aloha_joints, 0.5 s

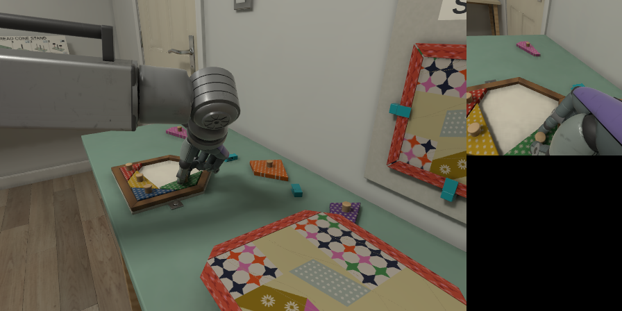R joints 1 83 191 41 -84 -51, 689 126 32, -41 20 -89, 58 81 -8, 0, tips 16 37 122, 16 63 122, 7 33 78, -8 30 70, -17 31 62. Torso joints 596. Base. Camera 619 -396 299, 29 87 -40, 95 -32 0
[0.020, 1.447, 0.191, 0.713, -1.467, -0.887, 0.00, 0.016, 0.037, 0.122, 0.016, 0.063, 0.122, 0.007, 0.033, 0.078, -0.008, 0.030, 0.070, -0.017, 0.031, 0.062, 0.596, 0.000, 0.000, 0.000]

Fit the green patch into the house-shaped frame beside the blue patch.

[0.020, 1.457, 0.191, 0.712, -1.475, -0.880, 0.00, 0.016, 0.033, 0.122, 0.015, 0.066, 0.123, 0.007, 0.033, 0.078, -0.008, 0.030, 0.070, -0.017, 0.031, 0.062, 0.596, 0.000, 0.000, 0.000]
